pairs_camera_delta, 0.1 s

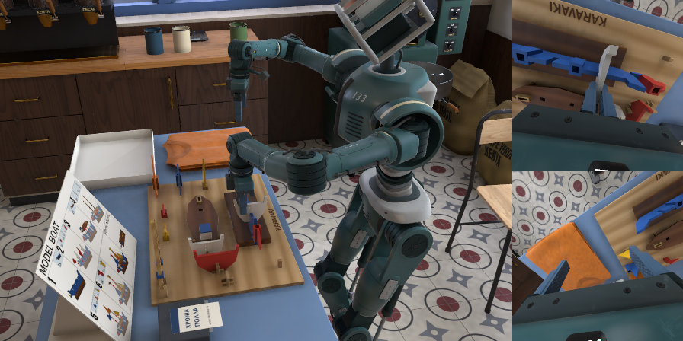R -51 -203 1739, 1 87 49, -11 49 -86, 110. L -38 110 1482, 2 87 50, 20 48 -85, 7. Base. Camera 1809, -1 -87 -50

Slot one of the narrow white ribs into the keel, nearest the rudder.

L: position x=+1 y=+4 z=+3 grip=-7 | base forward=+0 left=+0 turn_left=+0.0
